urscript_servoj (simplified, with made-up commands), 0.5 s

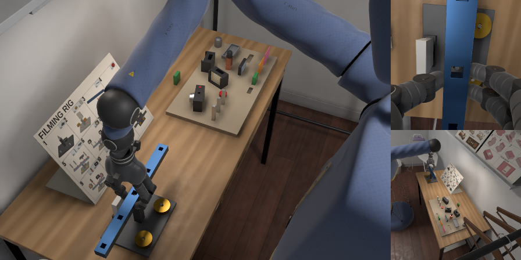R joints 107 1 -109 108 -68 11 -2, 584 183 153, -1 -2 -100, -95 -31 2, 26, tips 0 -24 176, 15 24 178, -15 24 178. Torso joints 712. Base. Camera 21 590 1156, 43 -52 -73, -77 -64 0
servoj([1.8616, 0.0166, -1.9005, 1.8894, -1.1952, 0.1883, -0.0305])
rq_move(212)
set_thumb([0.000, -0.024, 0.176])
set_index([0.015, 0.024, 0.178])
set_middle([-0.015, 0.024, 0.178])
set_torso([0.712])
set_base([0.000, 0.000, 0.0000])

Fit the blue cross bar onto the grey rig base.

servoj([1.8474, 0.0129, -1.9099, 1.8864, -1.1906, 0.1726, -0.0313])
rq_move(237)
set_thumb([0.000, 0.000, 0.166])
set_index([0.015, 0.003, 0.171])
set_middle([-0.015, 0.004, 0.170])
